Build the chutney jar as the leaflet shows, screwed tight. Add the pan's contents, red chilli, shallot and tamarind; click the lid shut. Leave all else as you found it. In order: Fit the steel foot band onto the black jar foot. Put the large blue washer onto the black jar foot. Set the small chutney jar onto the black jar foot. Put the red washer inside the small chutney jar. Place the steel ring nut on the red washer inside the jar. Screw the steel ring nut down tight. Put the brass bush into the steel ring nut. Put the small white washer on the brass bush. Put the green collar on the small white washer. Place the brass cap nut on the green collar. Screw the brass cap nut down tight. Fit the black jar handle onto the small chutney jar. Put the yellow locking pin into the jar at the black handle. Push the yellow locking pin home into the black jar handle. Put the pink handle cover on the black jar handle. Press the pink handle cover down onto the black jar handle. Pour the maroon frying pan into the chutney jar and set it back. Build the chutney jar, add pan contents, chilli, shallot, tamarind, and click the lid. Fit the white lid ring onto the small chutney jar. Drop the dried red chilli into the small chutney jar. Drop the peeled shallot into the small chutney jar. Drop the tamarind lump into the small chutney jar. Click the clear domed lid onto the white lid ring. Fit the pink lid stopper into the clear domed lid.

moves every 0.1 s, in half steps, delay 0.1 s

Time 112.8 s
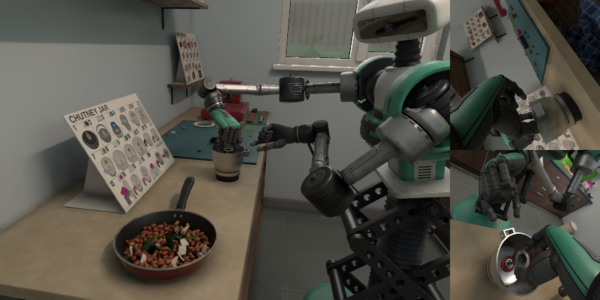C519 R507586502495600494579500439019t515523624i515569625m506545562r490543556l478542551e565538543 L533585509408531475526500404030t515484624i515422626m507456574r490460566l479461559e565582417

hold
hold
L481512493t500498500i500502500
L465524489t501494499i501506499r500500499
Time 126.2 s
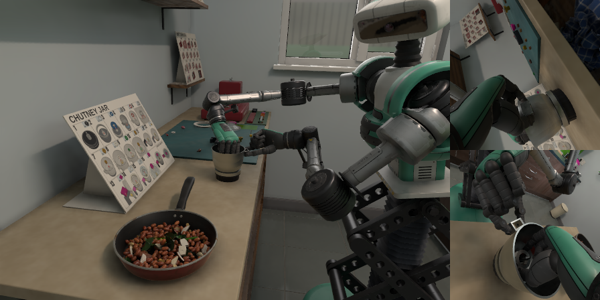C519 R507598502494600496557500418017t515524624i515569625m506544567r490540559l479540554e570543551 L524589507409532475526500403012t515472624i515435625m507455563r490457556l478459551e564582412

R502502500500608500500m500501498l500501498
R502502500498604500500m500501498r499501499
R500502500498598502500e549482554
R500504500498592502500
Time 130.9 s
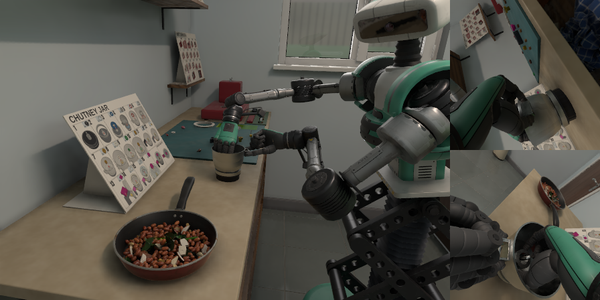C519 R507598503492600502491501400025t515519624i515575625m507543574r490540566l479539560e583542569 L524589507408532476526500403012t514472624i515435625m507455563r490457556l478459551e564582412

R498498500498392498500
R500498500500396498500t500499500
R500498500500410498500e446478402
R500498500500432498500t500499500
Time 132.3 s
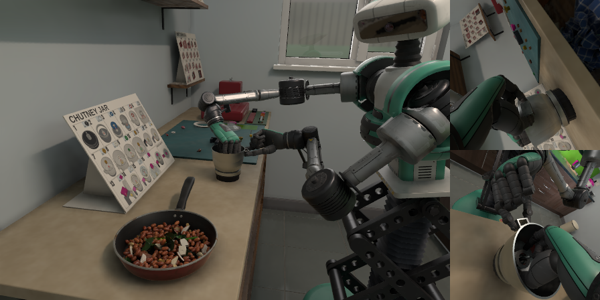C519 R507598503495600494579500438025t515519624i515575625m507543574r490540566l479539560e565540542 L524589507408532476526500403012t514472624i515435625m507455563r490457556l478459551e564582412

Rt500499500
hold
Rt500502500i500498500
Rt500505500i500495500
R502498500i500495500
Rt500505500i500498500
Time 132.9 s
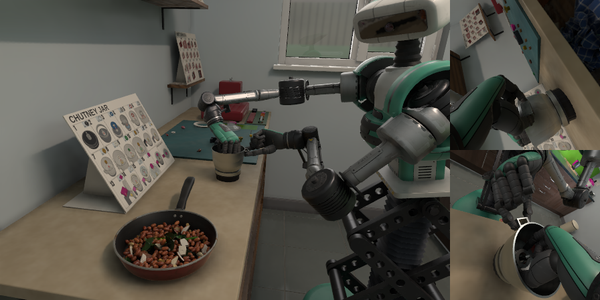C519 R507598503495600494579500438021t515522625i515573626m507543574r490540566l479539560e565540541 L524589507408532476526500403012t514472624i515435625m507455563r490457556l478459551e564582412

Rt500505500i500500499
Rt500504499i501494499l500500499
Rt501510497i502486497m500500497r500500497l500500498
Rt501516496i502481496l500500497
Rt501516496m500500497r500500497l501500497
Rt501517496m500500497r500500497 Lt506464484i506534484
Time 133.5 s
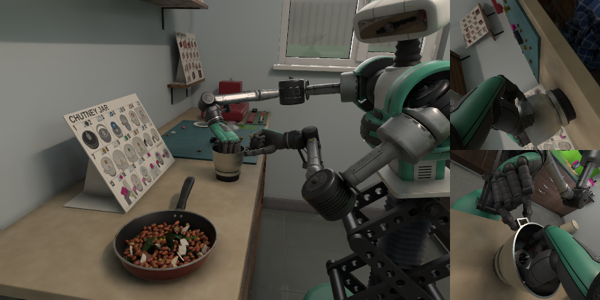C519 R507598503495600494579500438017t515524624i515570625m507544571r490540564l479539557e565540541 L524589507408532476526500403012t514472624i515435625m507455563r490457556l478459551e564582412

R500500502500502500500m500500497r500500497l501501497
R502500502500524500500m500500497r500500497
R502502500500554500500
R502502500500582500500m500500497r500501497l500500498e544508591
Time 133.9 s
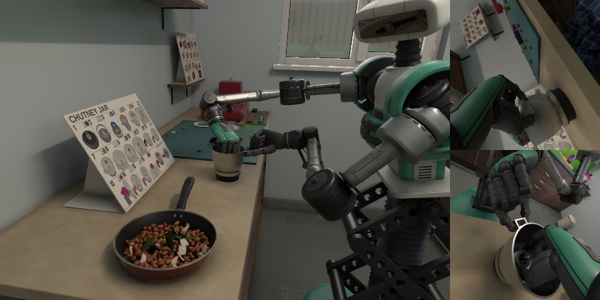C519 R507598503494600495571500429017t514525624i515570625m507544568r490540560l479540554e566541544 L524589507408532476526501403012t515472624i517435625m507455563r490457556l478459551e564582412

R502502500500596500500
R502502500498582500500
R502502500498558500500t503516496m500501497r499501498l500501499
R500502500498542500500
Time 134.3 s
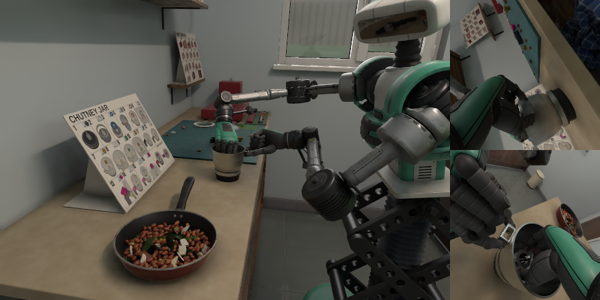C519 R507598503492600499519500402017t514525624i515570625m507544565r491541558l479540553e576542561 L524589507408532476526501403012t515472624i517435625m507455563r490457556l478459551e564582412

R500502500500536500500e522492528
R502502500500536500500t504516496r500502499l500501499
R502502500500538500500
R500502500500554500500
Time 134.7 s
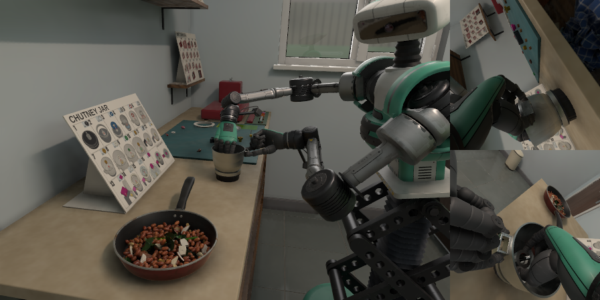C519 R507598503492600501492500400017t514525624i515570625m507545563r490542556l478541551e581541567 L524589507408532476526501403012t515472624i517435625m507455563r490457556l478459551e564582412

R500504500500574500500
R500504500500584500500e526468528
R502504500500584500500
R502504500502582500500e509486509
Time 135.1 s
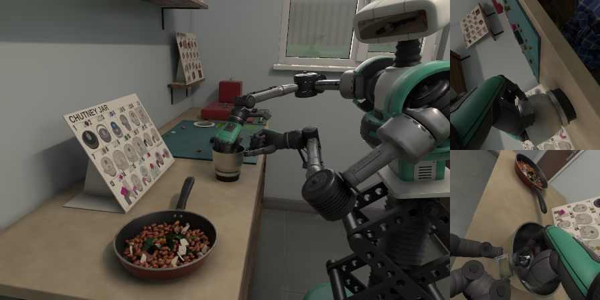C519 R507598503494600505443500418017t515525624i515570625m507545563r490543556l478542551e586537573 L524589507408532476526501403012t515472624i517435625m507455563r490457556l478459551e564582412

R500506500502584500500
R498506500502590500500
R498504502502596502500
R498504502502602502500 Lt506464484i505534484
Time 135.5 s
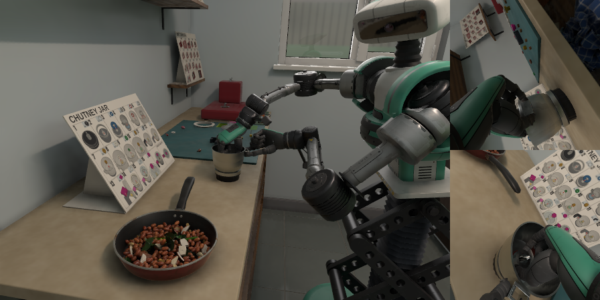C519 R507598502498600507406501467017t515525624i515570625m507545563r490543556l478542551e586536573 L524589507408532476526501403012t515472624i517435625m507455563r490457556l478459551e564582412

R498504502502606500500e449514444
R498504502502610500500
R498504502504604500500
R498504502504590500500e454512428
